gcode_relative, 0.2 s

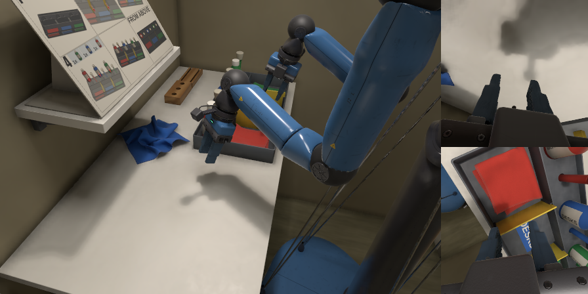R 380 -144 196, 25 3 -97, 97 5 25, 40. L 449 151 111, 20 28 -94, -80 60 0, 40. Base. Camera 79 773 704, 37 -70 -62, -87 -49 3

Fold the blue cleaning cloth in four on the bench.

M100 (base) 30.5 -5.1 2.8
